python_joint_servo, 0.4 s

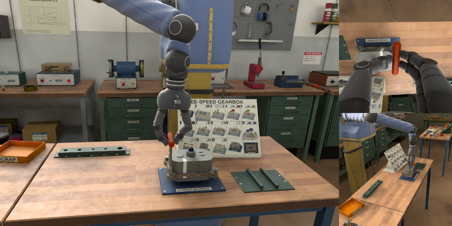R joints 98 29 -117 86 -70 6 -123, 856 -210 200, 1 -5 -100, 0 -100 5, 12, tips 0 -17 176, 15 17 178, -15 17 178. Torso joints 913. Base. Camera 1659 -272 552, -95 6 -31, 6 100 2
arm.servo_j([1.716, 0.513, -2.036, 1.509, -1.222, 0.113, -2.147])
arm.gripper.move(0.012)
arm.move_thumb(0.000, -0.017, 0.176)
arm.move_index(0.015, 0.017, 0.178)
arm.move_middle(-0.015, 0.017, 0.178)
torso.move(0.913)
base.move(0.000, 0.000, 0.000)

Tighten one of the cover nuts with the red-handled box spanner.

arm.servo_j([1.704, 0.510, -2.039, 1.503, -1.211, 0.104, -2.149])
arm.gripper.move(0.000)
arm.move_thumb(0.000, 0.008, 0.164)
arm.move_index(0.015, -0.001, 0.169)
arm.move_middle(-0.015, -0.002, 0.169)
